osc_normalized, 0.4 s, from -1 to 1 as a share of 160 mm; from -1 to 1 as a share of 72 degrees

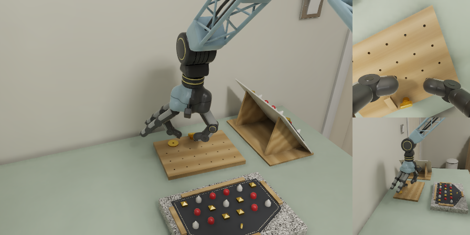R 862 -220 76, 5 5 -100, 71 70 7, 33, tips 0 -30 158, 30 125 157, 0 27 161, -30 125 157. Camera 204 274 640, 71 -49 -52, -57 -82 0

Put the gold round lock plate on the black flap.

[0.339, 0.027, -0.043, -0.008, 0.007, 0.144, 0.57, 0.000, 0.000, 0.000, 0.000, 0.000, 0.000, 0.000, 0.000, 0.000, 0.000, 0.000, 0.000]
